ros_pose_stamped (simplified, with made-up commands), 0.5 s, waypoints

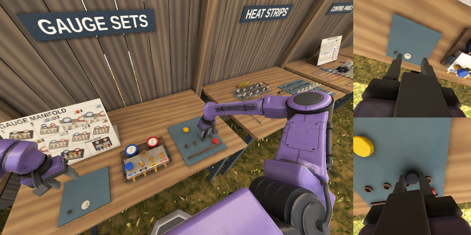R 469 -374 25, 0 0 -100, 3 -100 0, 34. L 427 305 143, 0 0 -100, 19 -98 0, 50. Base. Camera 125 -32 644, 64 -28 -72, -40 -92 0
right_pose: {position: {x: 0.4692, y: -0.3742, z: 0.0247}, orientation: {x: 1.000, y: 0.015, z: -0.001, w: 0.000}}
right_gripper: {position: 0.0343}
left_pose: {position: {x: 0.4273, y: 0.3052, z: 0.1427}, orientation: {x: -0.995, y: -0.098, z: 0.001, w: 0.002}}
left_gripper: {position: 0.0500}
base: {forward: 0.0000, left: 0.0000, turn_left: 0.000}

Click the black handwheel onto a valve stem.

right_pose: {position: {x: 0.4645, y: -0.3323, z: 0.1204}, orientation: {x: 1.000, y: 0.015, z: 0.000, w: 0.000}}
right_gripper: {position: 0.0000}
left_pose: {position: {x: 0.4270, y: 0.3052, z: 0.1429}, orientation: {x: -0.995, y: -0.098, z: 0.001, w: 0.002}}
